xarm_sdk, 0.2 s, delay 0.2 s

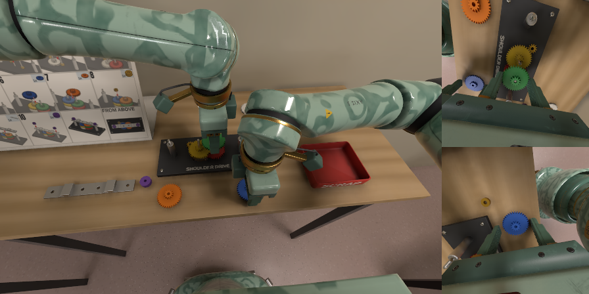R 354 -85 22, 0 0 -100, -100 0 0, 63. L 460 -11 70, 1 0 -100, 100 1 1, 52. Base. Camera 201 -6 403, 57 -5 -82, -9 -100 0
right.set_servo_cartesian([354.3, -85.1, 21.6, 179.8, 0.2, -90.0])
right.set_gripper_position(487)
left.set_servo_cartesian([459.6, -11.3, 70.0, 179.4, 0.1, 90.8])
left.set_gripper_position(401)
base.move(0.0, 0.0, 0.0)

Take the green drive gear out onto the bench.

right.set_servo_cartesian([364.1, -75.9, 73.2, 179.9, 0.2, -90.0])
left.set_servo_cartesian([458.6, 36.7, 100.3, 179.4, 0.1, 90.7])
left.set_gripper_position(332)
base.move(0.0, -0.1, 0.0)
